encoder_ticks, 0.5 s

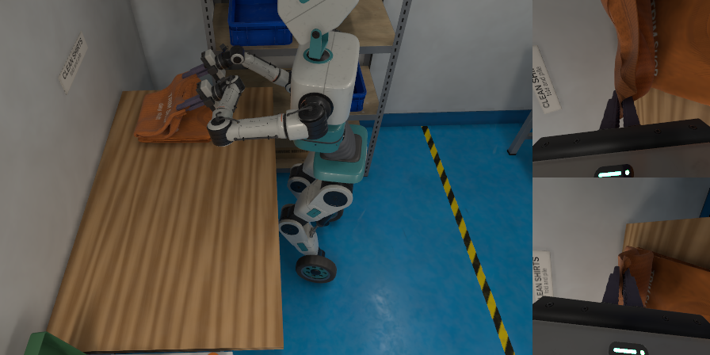R joints 24 13 -12 107 14 -62 -85, 658 -179 933, 89 20 -42, -41 -9 -91, 8. L joints 78 9 -96 95 14 -97 10, 612 26 933, 88 21 -42, -41 -10 -91, 7. Torso joints 323. Base. Camera -32 1256 2071, 15 -63 -76, -98 -21 -2
2316,2190,1912,3268,2206,1346,1086,8,2933,2150,960,3131,2202,946,2167,7,323,0,0,2048

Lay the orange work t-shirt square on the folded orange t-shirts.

2233,2214,1916,3308,2212,1376,1090,0,2883,2143,931,3157,2168,922,2205,0,323,0,0,2048
